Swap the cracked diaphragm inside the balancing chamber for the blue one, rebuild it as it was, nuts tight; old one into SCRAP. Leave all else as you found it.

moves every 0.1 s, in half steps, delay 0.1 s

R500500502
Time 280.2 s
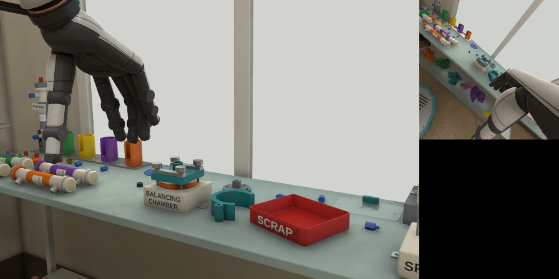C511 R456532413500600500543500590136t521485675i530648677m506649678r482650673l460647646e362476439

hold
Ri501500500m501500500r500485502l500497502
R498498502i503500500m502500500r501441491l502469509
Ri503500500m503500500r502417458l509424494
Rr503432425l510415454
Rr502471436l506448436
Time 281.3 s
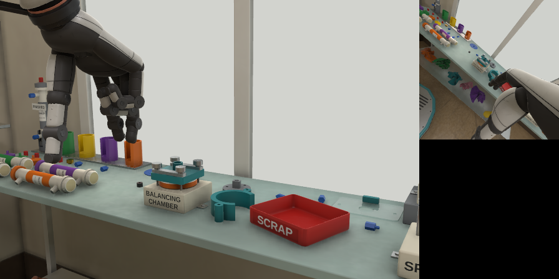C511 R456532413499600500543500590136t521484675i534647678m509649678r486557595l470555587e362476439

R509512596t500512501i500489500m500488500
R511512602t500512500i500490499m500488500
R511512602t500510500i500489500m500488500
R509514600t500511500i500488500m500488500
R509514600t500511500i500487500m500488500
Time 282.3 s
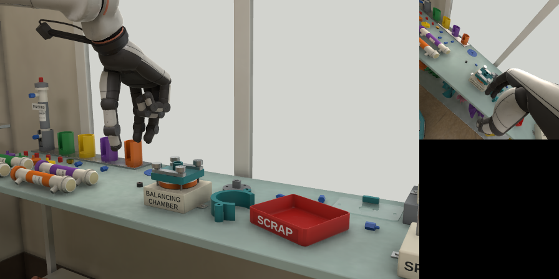C511 R462541467498600499543502590062t521522677i534603678m509607678r486557594l470556585e351475448

R509514600t500510500i500495500m500488500
R509514600502498496500t500510500i500496500m500495500
R511514602t500505500i500499500
R511512598t501512498i499491499m500493498r500500498l500500498
R509512598t500502500i500499500m500498500r499500500l500500499
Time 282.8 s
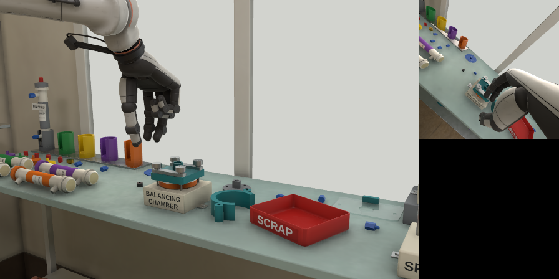C511 R466545494499600498542502591038t522535677i533594678m509596678r486557593l470556584e355475449

R509514598t500505499i500498499m500498499
R511514600t499499501i501503501m500502501r500500501l500500501
R511514598i500502500
R508510574
R503504534
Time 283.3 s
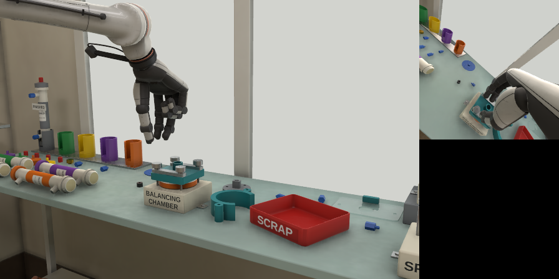C511 R468549519499600498542502591036t521538677i533595678m509595678r486557594l469556585e362476454

hold
hold
hold
hold
R498500500
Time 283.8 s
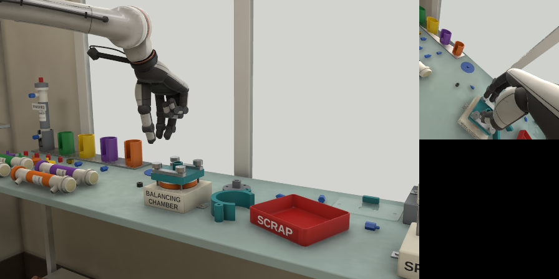C511 R469549520500600500542500591036t521537677i533595678m509595678r486557594l469556585e362476453

R498510500e500512500
R500526500e500528500
R500536500e500538500
R500532500e500536500
R498518498e500522500
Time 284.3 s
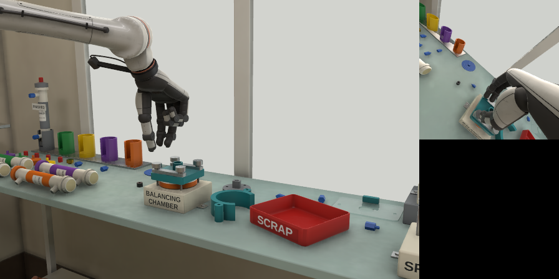C511 R469556520500600500542500591036t521537677i533595678m509595678r486557594l469556585e362483453

hold
hold
hold
hold
R496518486500502500500
R493538474500504500500
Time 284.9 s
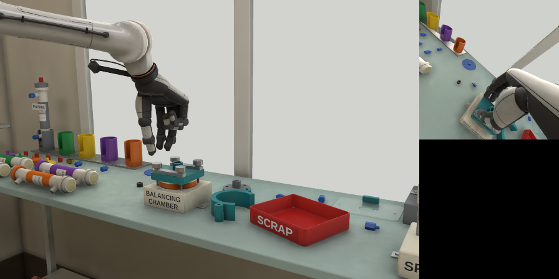C511 R469557520500600500543500590036t521538677i533595678m509595678r486557594l469556585e362484453

R495544478
R496540492
R498524498
hold
hold
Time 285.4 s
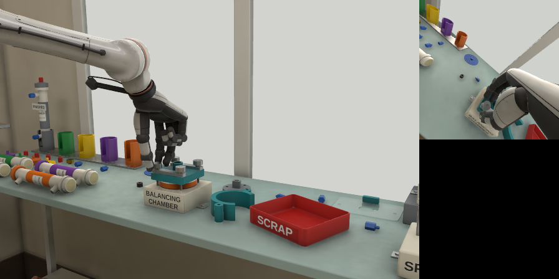C511 R468566516500600500544500590036t521538677i533595678m509595678r486557594l469556585e361484453

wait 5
R498498500
hold
hold
R500498500
Rt500506500i500496501m500495500
hold
Rt500506500i500495500m500495500
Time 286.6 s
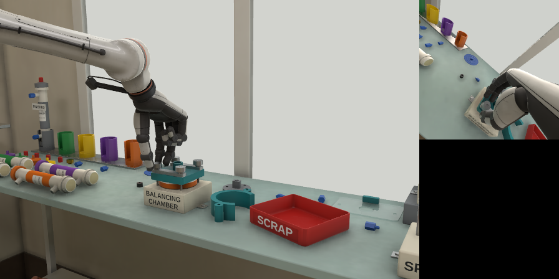C511 R468566516500600500544500590034t521539677i533594678m509594678r486557594l469556585e361483453

Rt500505500i500493500m500495500
Rt500505500i500493500m500495500
Rt500500499i500494500m500495500
Ri500493499m500495500
Rt500504499i500497499m500499499
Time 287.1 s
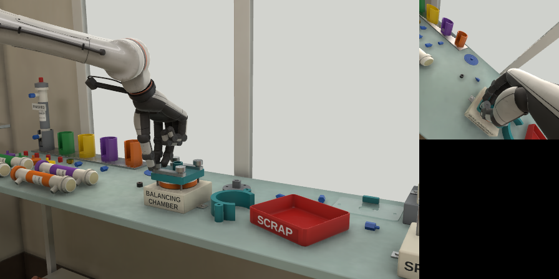C511 R468566516500600500544500590019t521544677i534585679m509585678r486557594l469556585e361483453

Rt501514497i499495498m500496498r500500498l501500498
Rt502523494i498492497m500493496r500500496l501501496
Rt503528491i498488496m500489495r500500496
Rr500500496l501501496
R500498500500484500500i498487495m499489495r500500496l501501497
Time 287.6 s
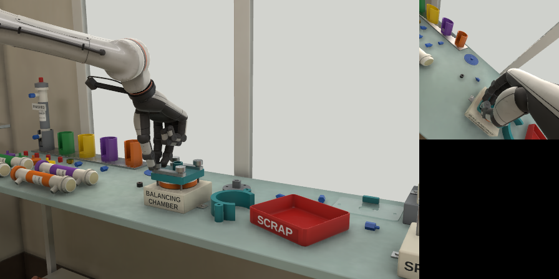C511 R468566516500600500544500590015t521547677i534583678m509584678r486557590l470557581e361483453

R500498500500456500500t503525492r500500496l501501497
R500498502500434500500i497488496r500501496l500501497
R500498502500422500500
R500498502500416502500t500525491i497489496r499501496l500501497
R498500502500410504500
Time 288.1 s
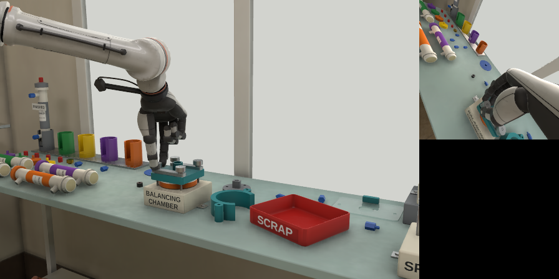C511 R468566516501600499502501600013t524548677i534582678m508583677r486558584l470558576e373486455

R498500502500412504500r499501497l500501497
R498498504500440504500
R498498504500474504500t499524492r500502498
hold
hold
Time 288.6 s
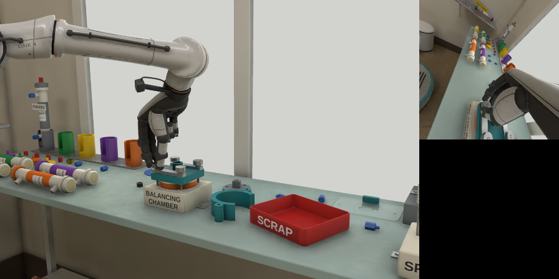C511 R468566516500600500444500583013t524548677i534582678m508583677r486559580l469559573e392495462

R498498500500500500500r499502499
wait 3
R498498500
Rt498524492
hold
hold
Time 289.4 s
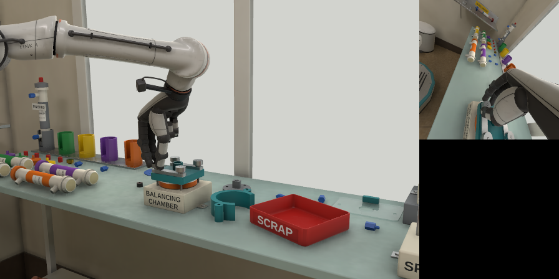C511 R468566516500600500444500583013t523548677i534583678m508583677r485561579l469559572e392495462

hold
Rt498513496i499493498m500495498r501500500l499500500
Rt500501500i500499500m500499500
Rt500499500i500501500m500501500
Rt500499500i500502500m500501500
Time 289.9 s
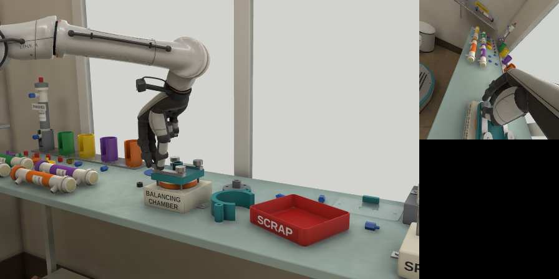C511 R468566516500600500444500583016t523546677i534583678m508584678r486561579l468559572e392495462

Rt500499500i499502500m500502500r499500500l501500500
Rt500498500i500503500m500503500
Rt499493500i500509500m500509500r500498503l502498503
Rt499491499i500511499m501509500r500497509l501499505
Rt499495500i500507500r500499507l501499506
Rr500499504l500499503
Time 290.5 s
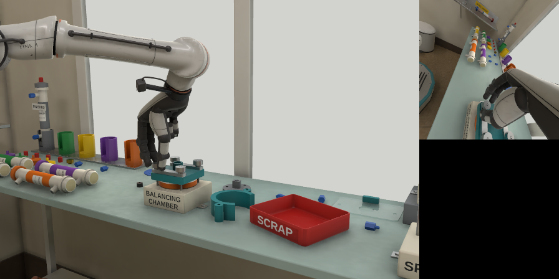C511 R468566516500600500444500583035t522538677i534595678m508594678r486558585l469558576e392495462

R498500502500508500500r500500503l501497505
R494500512500522500500
R497500524500524500500r500500503l501498504
R509498538502514500500r500500503l501500503
R509498548t499501499r500500503
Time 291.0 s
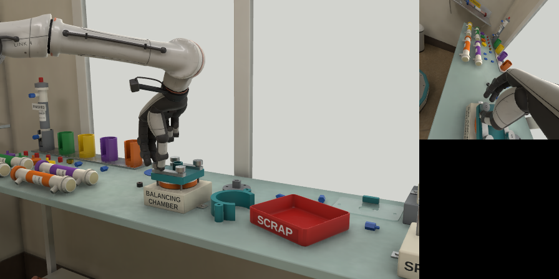C511 R468566518500600500454500589037t522537677i534595678m509595678r486558590l470555582e389493461

R485500550
R459500533t500507499r500499502
R444498506t503508499
R453496473t507507499
R475498449t508500500
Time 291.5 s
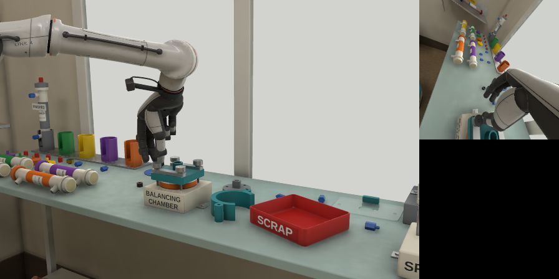C511 R462566527500600500456500590031t517543675i534595678m509595678r486557594l470555584e384491462

R509500448500500500500t506496501
R539500465t503493502
R550500491t499491502
R545502523t494491502
R521500547t489496501
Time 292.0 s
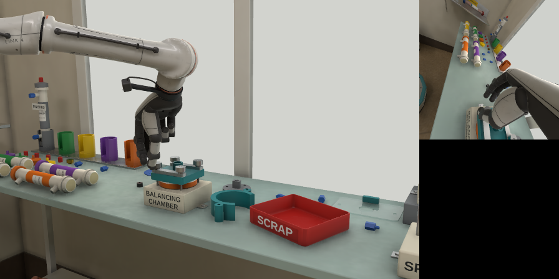C511 R467566519500600500456500590038t530535677i534595678m509595678r486557594l470555584e390494462

R485500552t491503500
R459498535t495507499
R446498506t500510499
R453498475t506509499
R475498449t511504500
